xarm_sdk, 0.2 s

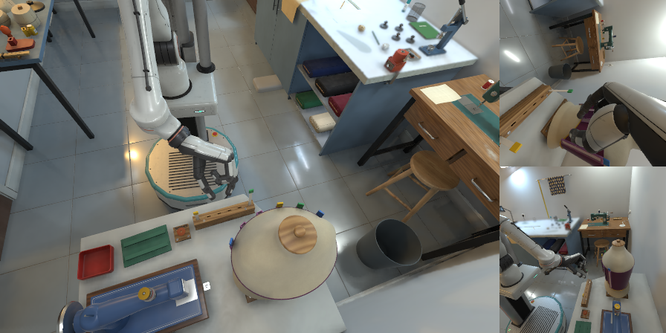R 636 151 237, 69 7 -72, -16 99 -5, 14, tips 30 42 177, 30 93 178, 9 62 106, -14 57 94, -30 54 89. Camera 949 143 881, -52 15 -84, 17 98 7
arm.set_servo_cartesian([636.4, 151.2, 237.2, -176.2, 43.7, -168.4])
arm.set_gripper_position(87)
arm.move_thumb(29.7, 42.3, 176.7)
arm.move_index(30.2, 93.4, 178.0)
arm.move_middle(8.6, 61.8, 105.9)
arm.move_ring(-13.9, 56.7, 94.5)
arm.move_little(-30.2, 54.0, 89.1)

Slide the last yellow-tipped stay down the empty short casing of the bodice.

arm.set_servo_cartesian([623.0, 106.8, 205.4, -177.5, 41.9, -168.6])
arm.set_gripper_position(85)
arm.move_thumb(29.6, 42.4, 176.7)
arm.move_middle(8.6, 61.6, 106.0)
arm.move_ring(-13.8, 56.7, 94.8)
arm.move_little(-29.8, 54.0, 89.2)
